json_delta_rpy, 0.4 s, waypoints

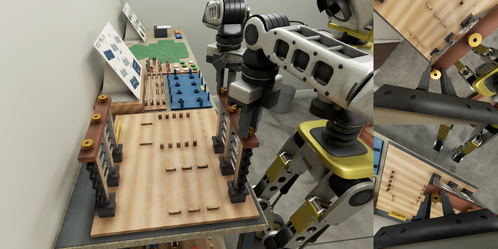R 351 -37 1102, 0 0 -100, -64 77 0, 24. L 349 167 1102, 1 0 -100, -84 -54 0, 24. Base. Camera 538 584 1419, -10 -82 -57, -99 12 -1

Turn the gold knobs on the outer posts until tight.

{"right": {"position": {"x": 0.0, "y": 0.2, "z": 0.0}, "rotation": {"roll": -0.1, "pitch": 0.0, "yaw": -39.6}, "grip": 0.14}, "left": {"position": {"x": -0.1, "y": 0.2, "z": 0.0}, "rotation": {"roll": 0.2, "pitch": 0.0, "yaw": -50.9}, "grip": 0.14}}
